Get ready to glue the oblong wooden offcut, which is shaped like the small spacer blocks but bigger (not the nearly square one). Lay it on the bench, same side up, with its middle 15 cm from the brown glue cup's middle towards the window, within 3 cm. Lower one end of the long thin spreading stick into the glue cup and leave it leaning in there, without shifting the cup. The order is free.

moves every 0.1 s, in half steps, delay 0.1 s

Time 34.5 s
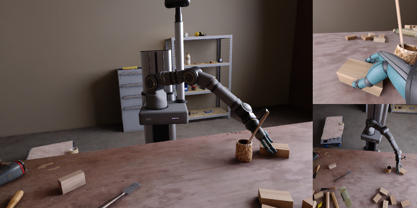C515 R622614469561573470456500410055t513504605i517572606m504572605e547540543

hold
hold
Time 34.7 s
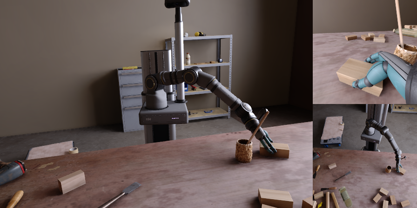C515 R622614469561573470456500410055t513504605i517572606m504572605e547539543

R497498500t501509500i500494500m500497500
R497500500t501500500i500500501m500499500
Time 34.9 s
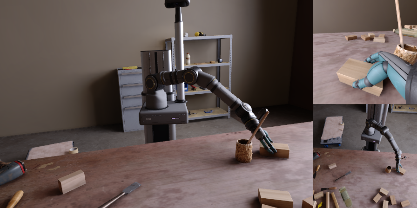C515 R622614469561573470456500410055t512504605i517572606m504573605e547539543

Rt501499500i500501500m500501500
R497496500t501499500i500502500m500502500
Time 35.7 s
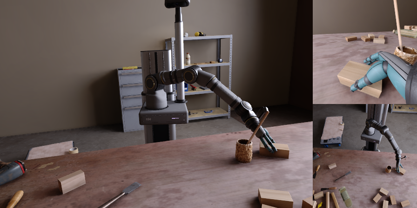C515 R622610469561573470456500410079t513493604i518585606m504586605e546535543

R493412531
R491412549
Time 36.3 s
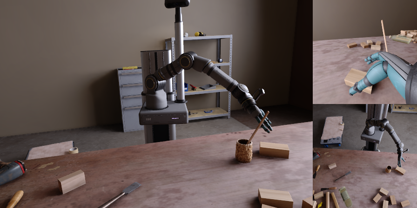C515 R620588481561573470456500410080t513491604i518588605m504588605e540515551

R490454548
R493464537
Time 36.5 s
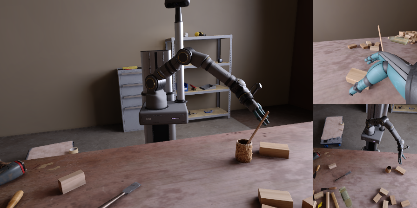C515 R619584486561573470456500410080t513491604i518588605m504588605e538511554

R495478524
R497488508
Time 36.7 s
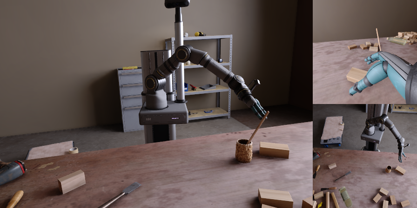C515 R619581489561573470456500410080t513491604i518588605m504588605e537509555

hold
hold
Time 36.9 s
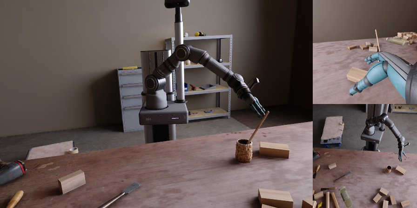C515 R619580490561573470456500410080t513491604i518588605m504588605e537508555

hold
hold
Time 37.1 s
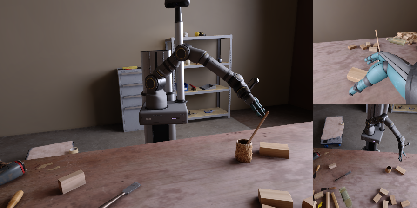C515 R619580490561573470456500410080t513491604i518588605m504588605e537508555

hold
hold
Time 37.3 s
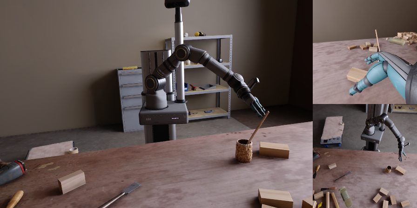C515 R619580490561573470456500410080t513491604i518588605m504588605e537508555

hold
hold
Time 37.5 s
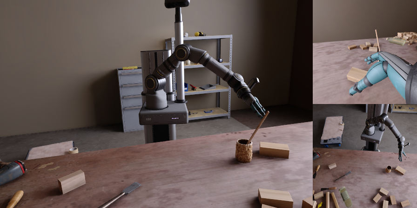C515 R619580490561573470456500410080t513491604i518588605m504588605e537508555

hold
hold
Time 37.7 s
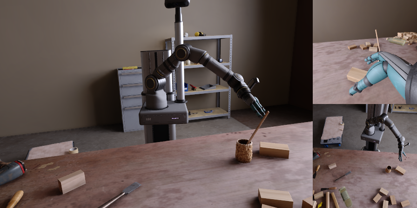C515 R619580490561573470456500410080t513491604i518588605m504588605e537509555

hold
hold
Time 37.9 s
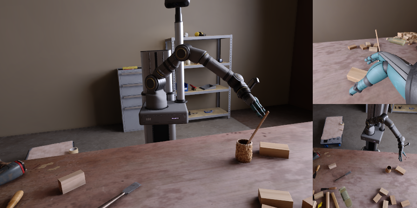C515 R619580490561573470456500410080t513491604i518588605m504588605e537509555

hold
hold
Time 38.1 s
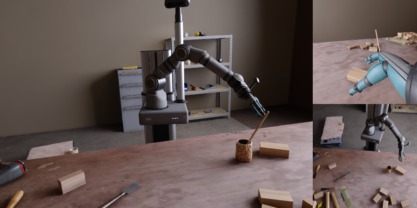C515 R619580490561573470456500410080t513491604i518588605m504588605e537509555

hold
hold
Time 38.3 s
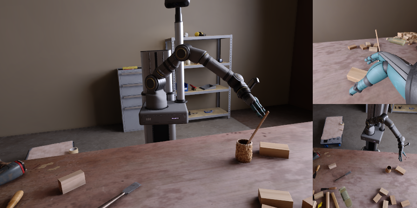C515 R619580490561573470456500410080t513491604i518588605m504588605e537509555

done
